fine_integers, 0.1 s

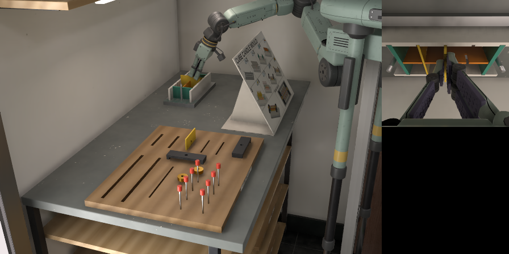R 767 201 94, 39 18 -90, -43 90 0, 3. Base. Camera -560 1443 690, 67 -61 -42, -68 -73 -3
76676,20108,9428,-6036,26372,1333,323,0,0,0

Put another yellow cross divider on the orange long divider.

76692,20096,8986,-6040,26370,1326,2,-15,11,1
